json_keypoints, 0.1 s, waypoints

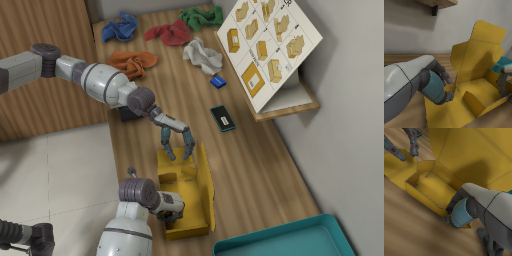R 606 -120 46, -20 1 -98, 98 -1 -20, 0, tips 23 48 153, 28 66 153, 6 64 152. L 713 100 68, -6 -70 -71, -97 21 -13, 25, tips 22 -35 153, 30 -80 155, 6 -81 154. Base. Camera 549 -699 1239, 16 61 -78, 96 -26 0
{"right": {"points": [630.6, -121.0, 163.6, 596.4, -120.1, 48.2, 616.0, -120.3, 44.1], "thumb": [23.4, 48.0, 152.8], "index": [27.8, 65.6, 153.0], "middle": [6.1, 64.0, 152.5]}, "left": {"points": [720.3, 184.7, 152.7, 691.7, 104.8, 64.9, 734.9, 95.4, 70.8], "thumb": [21.6, -35.0, 153.1], "index": [30.2, -79.5, 154.9], "middle": [5.8, -80.5, 154.4]}, "base": [0.0, 0.0, 0.000]}

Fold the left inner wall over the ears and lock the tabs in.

{"right": {"points": [631.1, -121.7, 152.2, 595.1, -121.0, 37.3, 614.6, -121.3, 33.0], "thumb": [25.8, 80.5, 138.1], "index": [29.4, 47.1, 144.4], "middle": [6.7, 55.5, 148.8]}, "left": {"points": [728.6, 176.1, 142.6, 707.0, 94.1, 56.4, 735.7, 87.8, 60.4], "thumb": [21.6, -41.2, 153.1], "index": [30.2, -71.3, 154.9], "middle": [5.8, -72.3, 154.5]}, "base": [-0.1, 0.6, 0.000]}
